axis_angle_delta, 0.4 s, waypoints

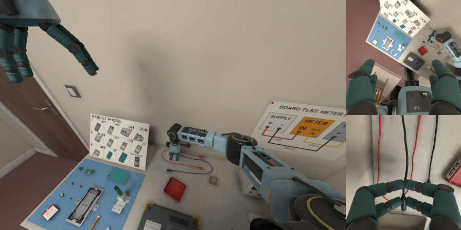R 539 -188 880, 1 0 -100, -90 43 -1, 0, tips 19 -5 108, 19 7 108, -19 11 108, -19 -10 107. L 472 122 1464, 0 0 -100, 0 -100 0, 112, tips 19 66 131, 19 -66 131, -19 -66 131, -19 66 131. Base. Camera 137 -30 1542, 75 -27 -61, -34 -94 0

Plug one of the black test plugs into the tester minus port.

right position: -7.3 -0.7 15.0; rotation: -0.12 -0.04 -0.99 15.3; thumb: 0.0 0.7 -0.6; index: 0.0 -1.3 -1.1; middle: 0.0 -1.2 -0.9; ring: 0.0 1.2 -0.8
left position: 0.0 0.0 0.0
base: 0.0 0.0 0.0
